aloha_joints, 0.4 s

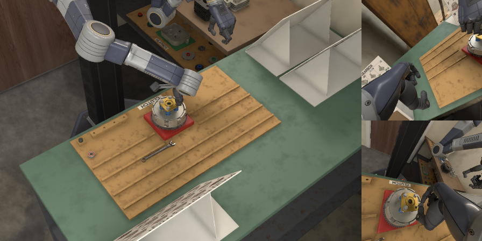R joints 5 85 -117 48 -38 83 61, 461 -9 128, -3 2 -100, -86 50 4, 2, tips 18 34 106, 19 57 108, 7 44 67, -10 42 60, -21 41 55. L joints -4 3 25 136 12 -103 -15, 363 259 202, 0 0 -100, -100 0 0, 24, tips 16 -20 106, 16 -74 108, 6 -44 74, -10 -40 66, -22 -39 59. Torso joints 632. Base. Camera 1306 -699 1303, -49 42 -76, 61 79 3
[-0.069, 0.049, 0.444, 2.373, 0.211, -1.797, -0.262, 0.25, 0.016, -0.020, 0.106, 0.016, -0.074, 0.108, 0.006, -0.044, 0.074, -0.010, -0.040, 0.066, -0.022, -0.039, 0.059, 0.081, 1.484, -2.041, 0.835, -0.664, 1.447, 1.073, 0.02, 0.018, 0.034, 0.106, 0.019, 0.057, 0.108, 0.007, 0.044, 0.067, -0.010, 0.042, 0.060, -0.021, 0.041, 0.055, 0.632, 0.000, 0.000, 0.000]

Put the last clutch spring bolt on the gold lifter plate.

[-0.069, 0.049, 0.443, 2.373, 0.211, -1.797, -0.262, 0.25, 0.016, -0.020, 0.106, 0.016, -0.074, 0.108, 0.006, -0.044, 0.074, -0.010, -0.041, 0.066, -0.021, -0.039, 0.060, 0.077, 1.467, -2.045, 0.819, -0.669, 1.443, 1.061, 0.00, 0.018, 0.036, 0.105, 0.019, 0.054, 0.106, 0.007, 0.044, 0.067, -0.010, 0.042, 0.060, -0.021, 0.041, 0.055, 0.632, 0.000, 0.000, 0.000]
